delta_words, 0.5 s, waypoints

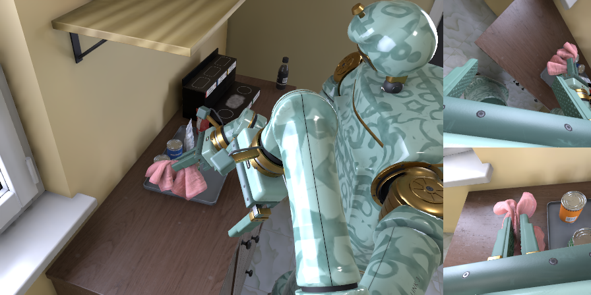R -76 629 701, -81 59 -1, 6 9 99, 11. L 38 451 425, -38 90 21, -21 -30 93, 110. Base. Camera 1609, 3 63 78, 100 -5 0

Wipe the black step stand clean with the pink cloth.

R right 5 up 64 away 105 tipnear 4 cw 15 tipleft 8 close 5 L right 0 B500500500
